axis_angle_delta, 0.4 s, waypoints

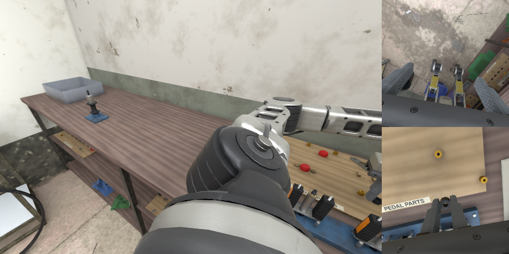R -351 -461 81, -1 -1 -100, -94 35 0, 18. L 452 109 357, 0 0 -100, 0 -100 0, 110. Base. Head -74 32. Camera 64 -87 457, 23 -82 -52, -96 -27 0

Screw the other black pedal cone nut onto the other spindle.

right position: 8.2 2.6 4.8; rotation: 0.01 0.00 1.00 28.0; gripper: 1.1
left position: 0.0 0.0 0.0
base: 0.0 0.0 0.0
head: 0.1 0.0
